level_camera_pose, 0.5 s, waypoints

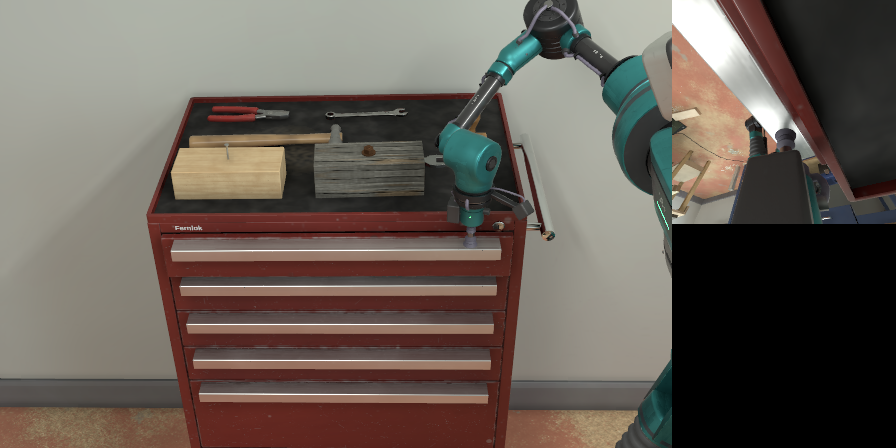R 197 963 1284, 0 100 0, 30 0 95, 0. Camera 1887, -2 58 82, 100 4 0
R549741571500600500530500595000

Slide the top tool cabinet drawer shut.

R550741576500600500530500595040
